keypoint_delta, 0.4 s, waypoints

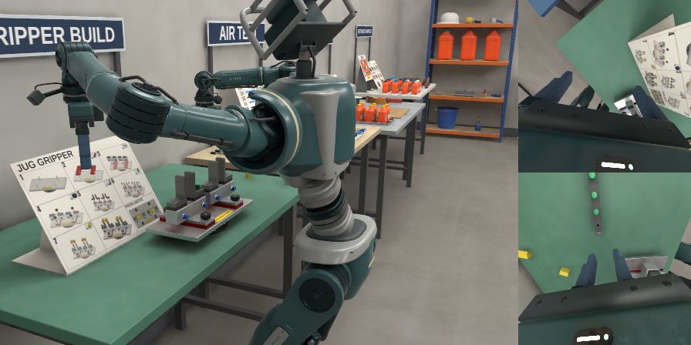R -190 376 1775, 0 100 -2, 96 -1 -27, 30. L -373 262 1063, 0 100 0, -34 0 94, 110. Base. Camera 578, 0 27 96, 100 0 0

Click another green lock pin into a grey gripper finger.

R501635560502500508496500493 L500500500 B500500500
